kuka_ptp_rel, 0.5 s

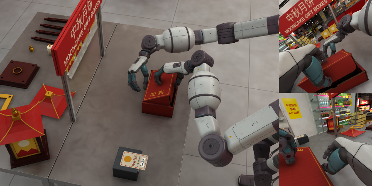R joints 67 26 -46 63 104 -62 -22, 800 -50 853, -37 58 -72, 76 64 13, 19, tips 21 39 153, 30 79 155, 6 78 155. L joints 71 27 -70 117 12 -93 72, 662 -41 933, 19 0 -98, -98 0 -19, 66, tips 21 -14 153, 30 -100 155, 6 -100 155. Torso joints 498. Base. Camera 538 1250 2246, 14 -66 -74, -98 -21 0

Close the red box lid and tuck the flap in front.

R: PTP_REL {A1 0.04, A2 -0.04, A3 0.01, A4 -0.12, A5 0.03, A6 -0.04, A7 -0.06}
R: GRIP(21.0)
R: SET_thumb({thumb_x -0.2, thumb_y -1.2, thumb_z -0.2})
L: PTP_REL {A1 -0.60, A2 -0.56, A3 1.18, A4 -1.33, A5 4.55, A6 -0.98, A7 -1.25}
L: GRIP(66.3)
L: SET_thumb({thumb_x 0.7, thumb_y 1.0, thumb_z 0.4})
L: SET_index({index_x 0.1, index_y -5.2, index_z -0.5})
L: SET_middle({middle_x -0.1, middle_y -3.7, middle_z -0.2})
